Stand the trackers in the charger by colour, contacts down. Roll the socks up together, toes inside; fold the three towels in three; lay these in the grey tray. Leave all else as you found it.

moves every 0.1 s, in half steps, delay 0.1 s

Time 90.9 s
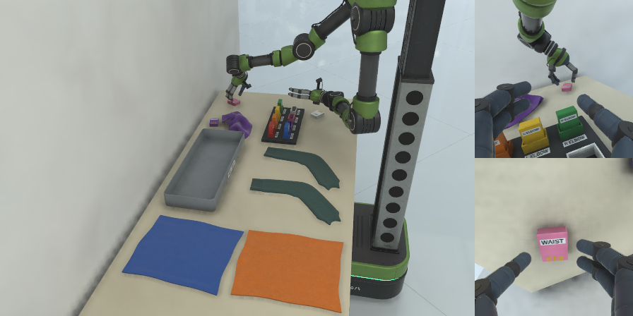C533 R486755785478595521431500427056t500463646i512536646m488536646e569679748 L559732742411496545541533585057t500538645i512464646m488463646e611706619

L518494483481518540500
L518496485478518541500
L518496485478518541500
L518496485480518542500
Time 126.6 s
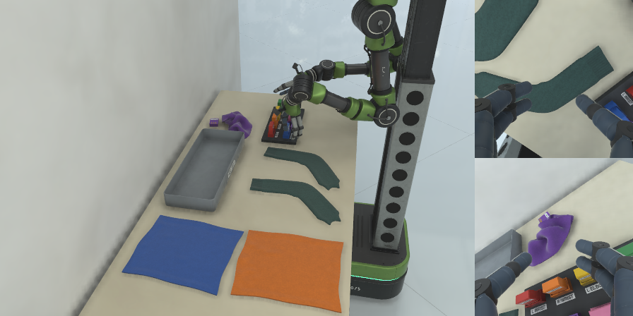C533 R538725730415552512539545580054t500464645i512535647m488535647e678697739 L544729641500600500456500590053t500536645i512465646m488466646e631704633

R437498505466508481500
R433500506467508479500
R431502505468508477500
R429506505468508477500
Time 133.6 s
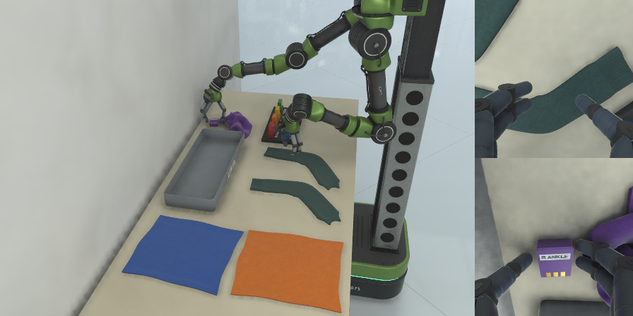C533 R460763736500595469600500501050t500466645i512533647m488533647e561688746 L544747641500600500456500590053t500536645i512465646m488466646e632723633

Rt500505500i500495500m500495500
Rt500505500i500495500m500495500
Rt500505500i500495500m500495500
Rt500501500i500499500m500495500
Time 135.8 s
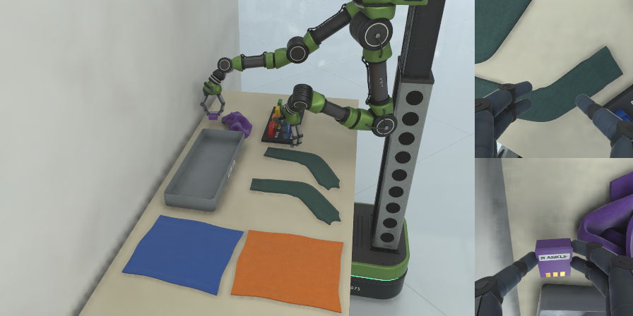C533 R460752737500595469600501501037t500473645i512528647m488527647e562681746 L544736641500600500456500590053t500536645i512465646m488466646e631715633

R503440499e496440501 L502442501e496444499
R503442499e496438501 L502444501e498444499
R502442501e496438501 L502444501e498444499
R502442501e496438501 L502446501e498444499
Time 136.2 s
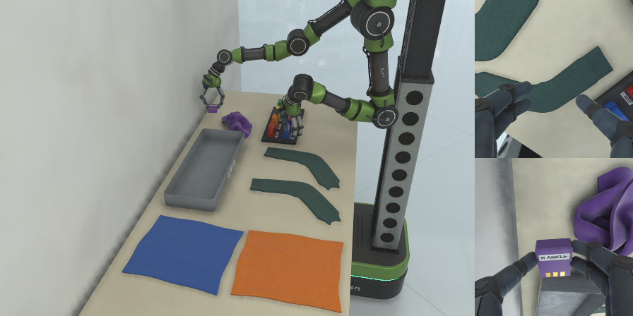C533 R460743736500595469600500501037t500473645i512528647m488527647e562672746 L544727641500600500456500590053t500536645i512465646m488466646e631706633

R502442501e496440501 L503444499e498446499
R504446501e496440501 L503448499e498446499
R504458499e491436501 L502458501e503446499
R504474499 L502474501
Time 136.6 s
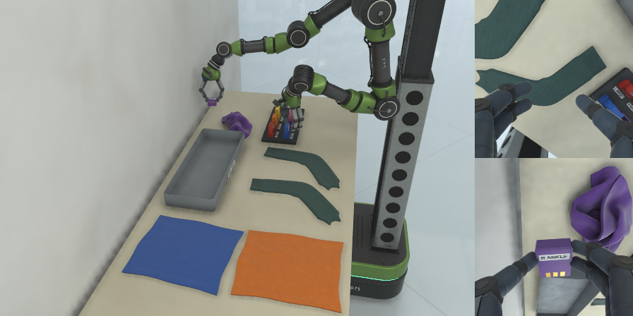C533 R460734737500595469600500501037t500473645i512528647m488527647e562663746 L544718641500600500456500590053t500536645i512465646m488466646e631697633

hold
hold
R502496501
hold
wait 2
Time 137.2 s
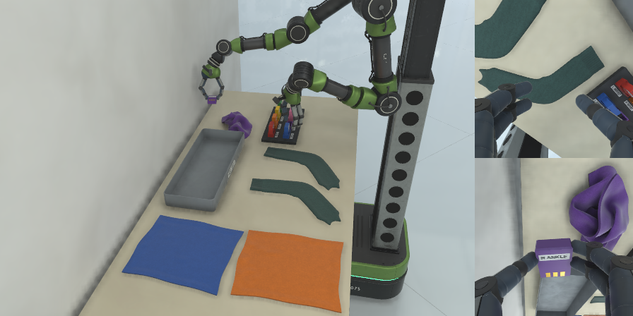C533 R460732737500595469600500501037t500473645i512528647m488527647e561658746 L544716641500600500456500590053t500536645i512465646m488466646e632692633

R507496498
R513496498
R525496493502498501500
R537496491503498503500
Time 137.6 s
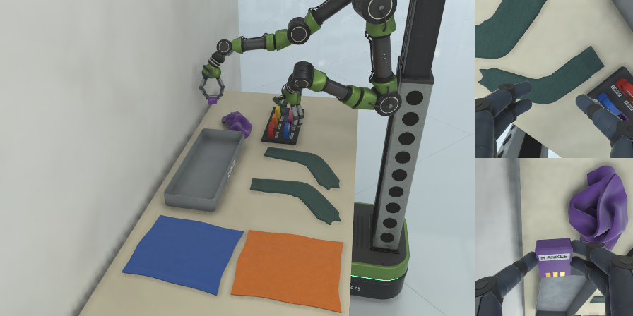C533 R461732736500595469600500501037t500473645i512528647m488527647e562659746 L544716641500600500456500590053t500536645i512465646m488466646e632692633

R550496487507494504500
R562494484510492507500
R572492479515488511500
R581492476518484514500t500513496i500489497m500489497
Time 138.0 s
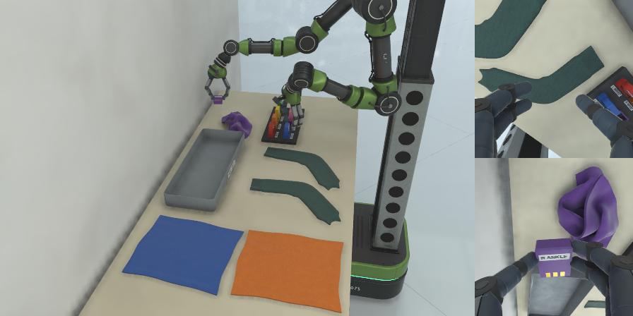C533 R468731734498596473600504504037t500473645i512528647m488527647e572669744 L544716641500600500456500590053t500536645i512465646m488466646e632692633

R586492475522482517500t500515496i500488497m500487497
R590492474525480519500t500517495i500486497m500486496
R591494472527478521500i500486496
R590494474529476522500
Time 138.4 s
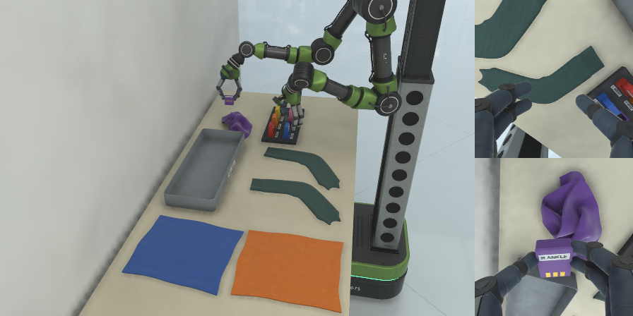C533 R482730730490598485598512515037t500474645i512528647m488527647e589682740 L544716641500600500456500590053t500536645i512465646m488466646e632692633

R586494475531476522500
R581496476531476522500
R577496476529476522500
R575498476529474522500t500515495i500488497m500488496
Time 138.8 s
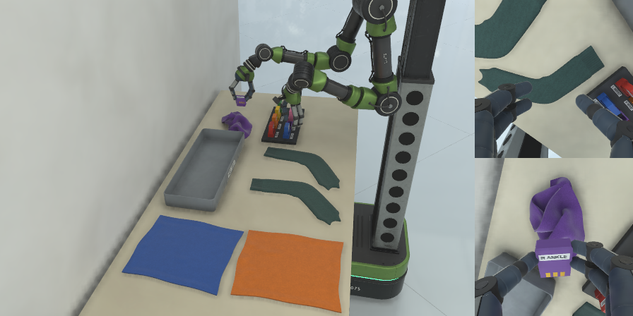C533 R495729727478598500593521531037t500474645i512528646m488527647e607690737 L544716641500600500456500590053t500536645i512465646m488466646e632692633

R574498478527474521500t500512497i500490498m500490498
R572500479527472521500
R569500480524472523500
R569500482524470523500m500489497
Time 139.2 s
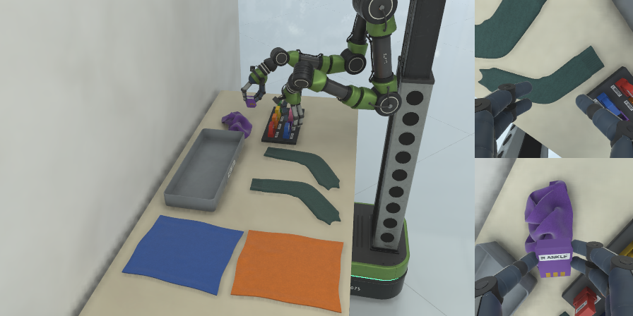C533 R507729723465593511584525548037t500473645i512528647m488527647e624694737 L544716641500600500456500590053t500536645i512465646m488466646e631692633

R567502482522470524500
R567502482522470524500
R565504481521470526500
R564504483521470526500
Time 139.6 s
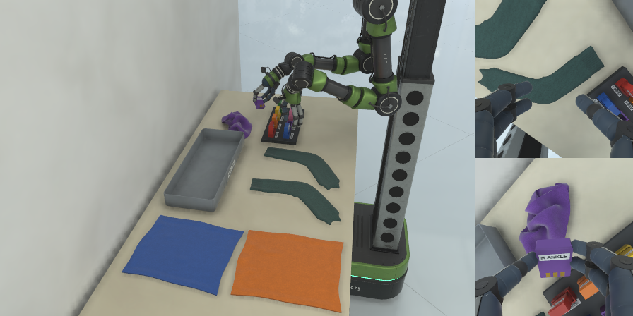C533 R517730720451586515570528565037t500473645i512528647m488527647e639694739 L544716641500600500456500590053t500536645i512465646m488466646e631692633

R564506483521472526500
R566506484521472528500
R566508484521474528500
R564508483521474528500
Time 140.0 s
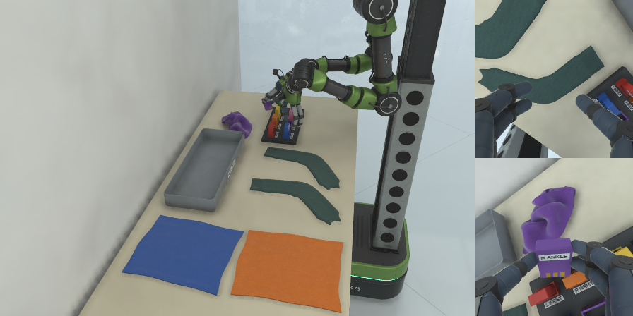C533 R527730717436575516554529579037t500473645i512528647m488527647e654693743 L544716641500600500456500590053t500536645i512465646m488466646e631692633

R562510484521478528500
R557512485521480528500
R555514486519482527500
R552516487519484527500
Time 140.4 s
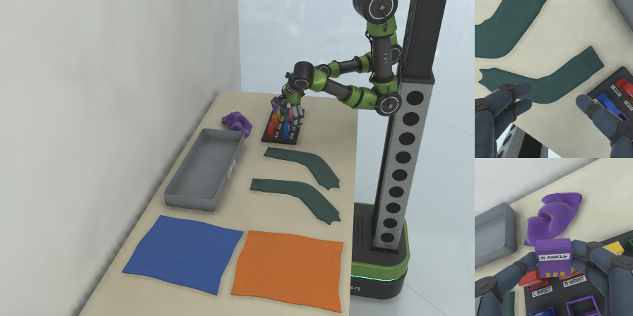C533 R536732714423562515539526588037t500473645i512528647m488527647e666689748 L544716641500600500456500590053t500536645i512465646m488466646e631692633

R548516488521488526500
R546518488524490524500
R544518489524492523500
R540520488525492521500
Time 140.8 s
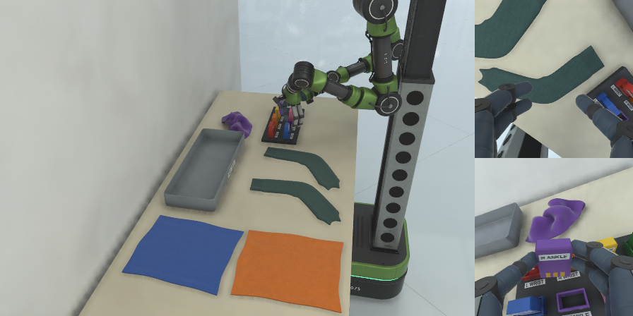C533 R544734712414549516529520594037t500473645i512528647m488527647e671686755 L544716641500600500456500590053t500536645i512465646m488466646e631692633

R537522489525494519500
R535524488527496515500
R532528491529498514500
R528532492530498510500
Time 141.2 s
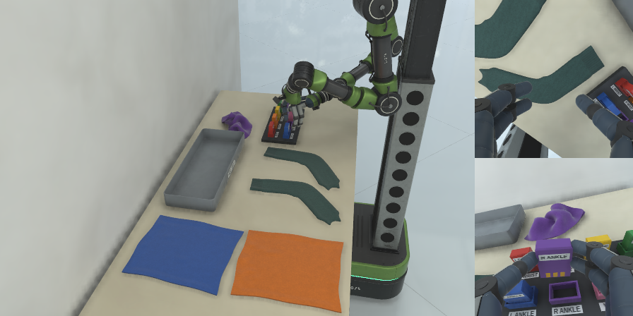C533 R550738711409537519524509597037t500473645i512528647m488527647e670685761 L544716641500600500456500590053t500536645i512465646m488466646e631692633

R520532496525498506500
R514528496518500502500
R509522497
R505514497
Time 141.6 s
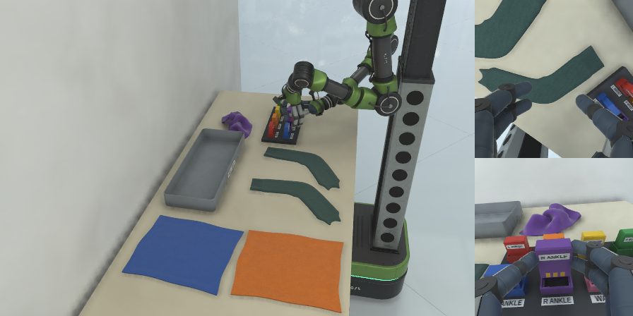C533 R553743710408531523524497597037t500473645i512528647m488527647e666685765 L544716641500600500456500590053t500536645i512465646m488466646e631692633

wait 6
R500500500
hold
hold
hold
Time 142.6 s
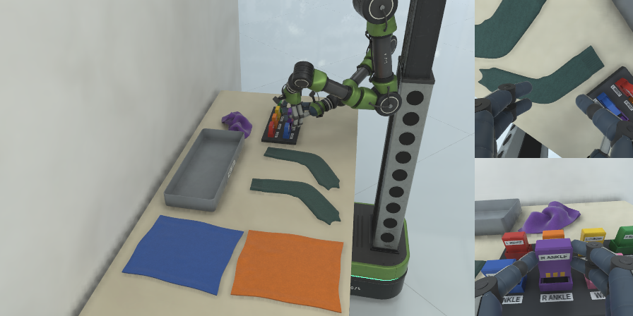C533 R553744710408531524524496597037t500473645i512528647m488527647e665686765 L544716641500600500456500590053t500536645i512465646m488466646e631692633

R500500500
R500502500
R498504499
R498508499
R498510499502502501500
R498514499
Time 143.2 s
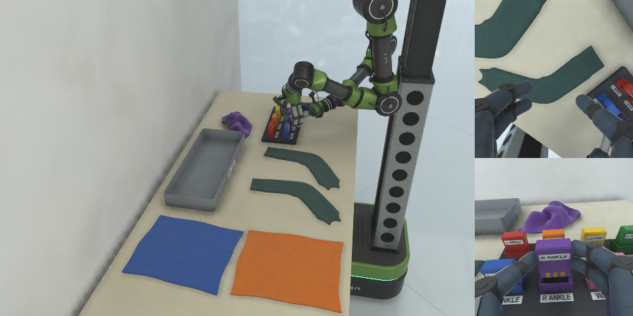C533 R553745710408531524524496597037t500473645i512528647m488527647e664686765 L544716641500600500456500590053t500536645i512465646m488466646e631692633

R498514499
R500514500
R500514500
R503514499500502500500
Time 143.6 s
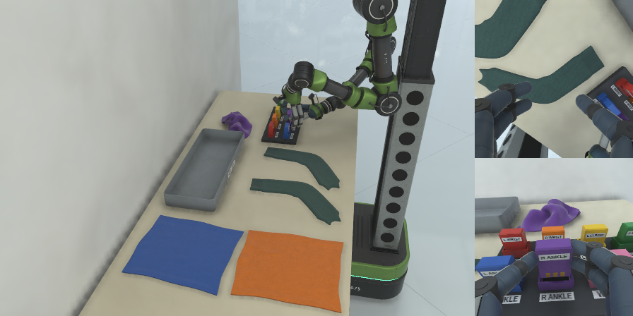C533 R553747710408531525525495597037t500473645i512528647m488527647e663687764 L544716641500600500456500590053t500536645i512465646m488466646e631692633

R501514498
R502514501
R500514500
R500514500
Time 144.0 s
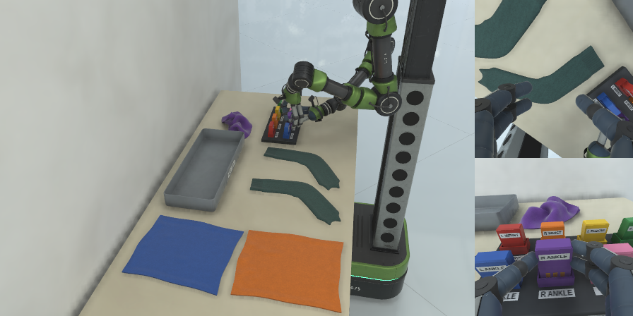C533 R553750710408531526525495597037t500473645i512528647m488527647e662687763 L544716641500600500456500590053t500536645i512465646m488466646e631692633

R500514500
R502512501
hold
R503504499
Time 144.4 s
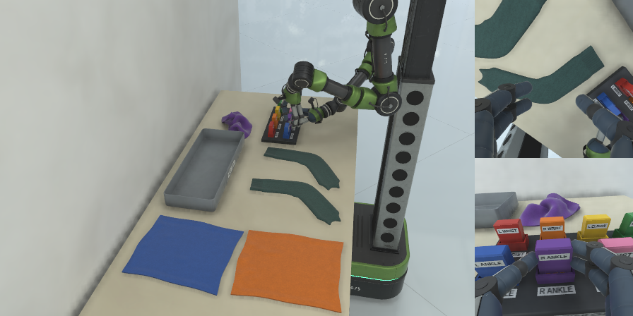C533 R553752710408531526525495597037t500473645i512528647m488527647e661688762 L544716641500600500456500590053t500536645i512465646m488466646e631692633

hold
hold
R500500500
hold
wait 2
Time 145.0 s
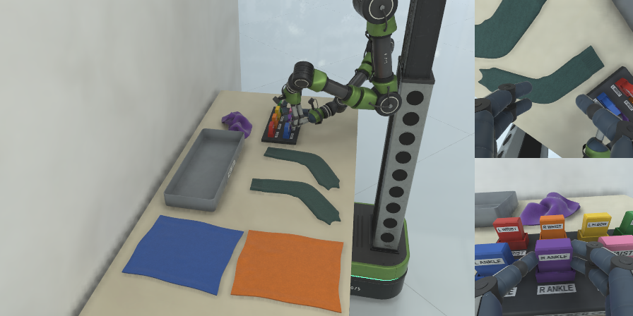C533 R553753710408531526525495597037t500473645i512528647m488527647e661688762 L544716641500600500456500590053t500536645i512465646m488466646e631692633

Rt500507498i500494498m500494498
Rt500501500i500499500m500499500
Rt500499500i500501500m500501500
Rt500498500i500502500m500502500
Rt500497500i500504500m500504500
Rt500494500i500506500m500506500
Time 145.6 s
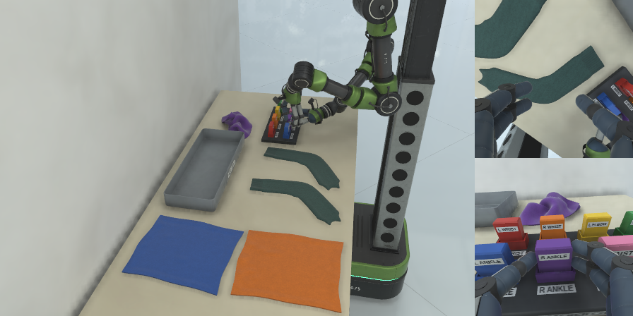C533 R553753710408531526525495597041t500471645i512530647m488529647e661688762 L544716641500600500456500590053t500536645i512465646m488466646e631692633

Ri500504500
Rm500503500
hold
hold
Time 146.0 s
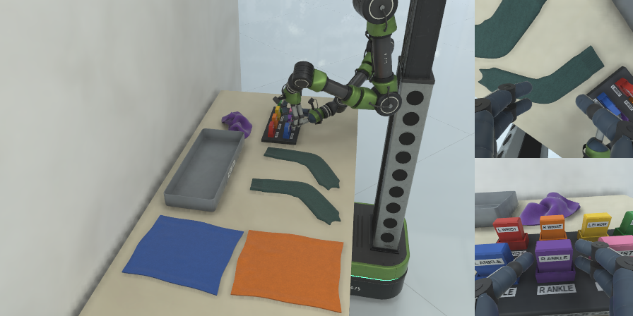C533 R553753710408531526525495597052t500466645i512534647m488534647e661688762 L544716641500600500456500590053t500536645i512465646m488466646e631692633

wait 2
R504498499
R511494497
R523488495
R534480492502498501500
R542466495505494504500
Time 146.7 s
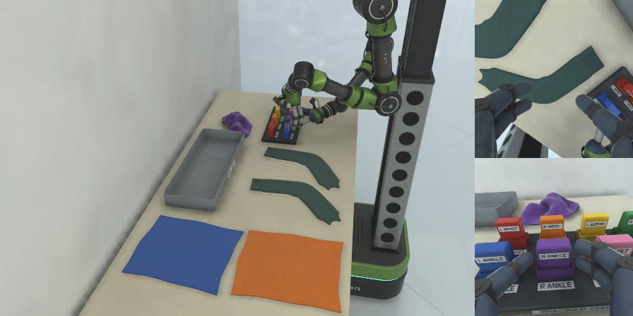C533 R555752709408531526525495597052t500466645i512534647m488534647e661687764 L544716641500600500456500590053t500536645i512465646m488466646e631692633

R544456500511490506500
R539458504520484509500
R527466507530480512500
R519474506537476516500
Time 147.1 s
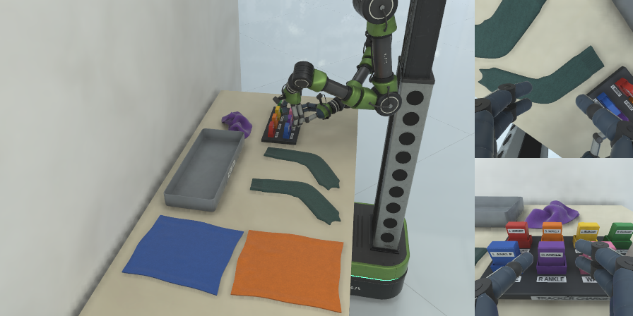C533 R561745709406526522520489597052t500465645i512534647m488534647e661684772 L544716641500600500456500590053t500536645i512465646m488466646e631692633

R513480506541476517500
R510482507541478515500
R508484509541480515500
R506486508541480515500
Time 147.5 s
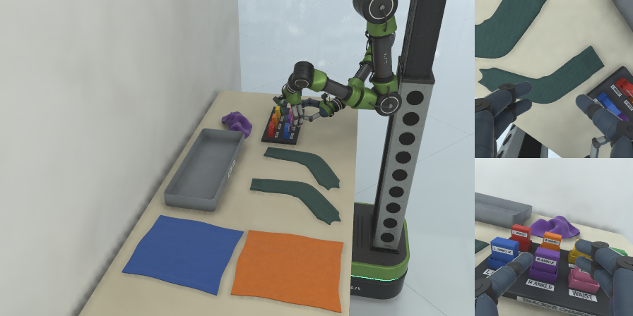C533 R563742710402514514509468594052t500465645i512534647m488534647e665682775 L544716641500600500456500590053t500536645i512465646m488466646e631692633

R505488510543482516500
R505488510543482516500
R505488510544484514500
R505488510544484514500
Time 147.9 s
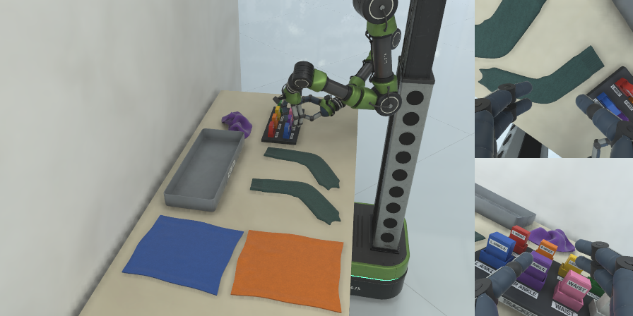C533 R564739712400502505503447585052t500465645i512534647m488534647e671680773 L544716641500600500456500590053t500536645i512465646m488466646e631692633

R505488510544484514500
R503488511546486515500
R503488511544486512500
R501488511544488512500
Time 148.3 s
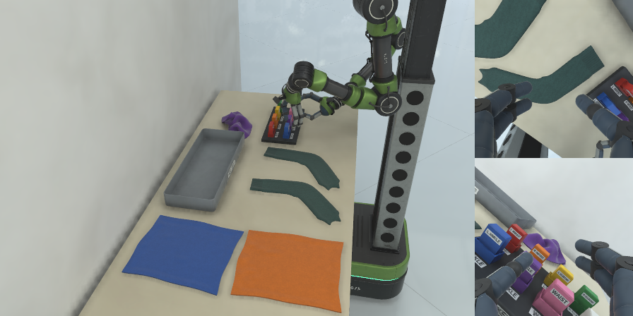C533 R564737713400494496502427569052t500465645i512534647m488534647e677679769 L544716641500600500456500590053t500536645i512465646m488466646e631692633

R503490511543488510500
R502490513543488510500
R500490515546488508500
R500488515546488508500
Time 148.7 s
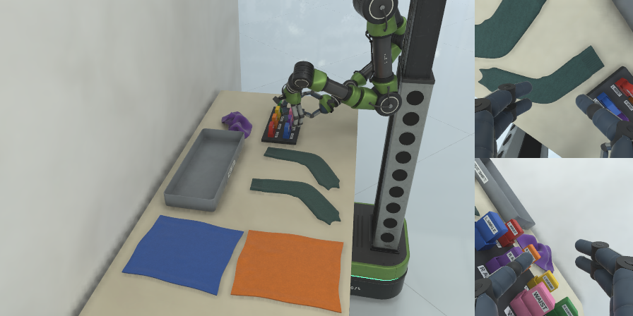C533 R565735715401490487502413549052t500465645i512534647m488534647e684677763 L544716641500600500456500590053t500536645i512465646m488466646e631692633

R500490515546486508500
R501490515546486506500
R501490515546486506500
R499488516547486505500
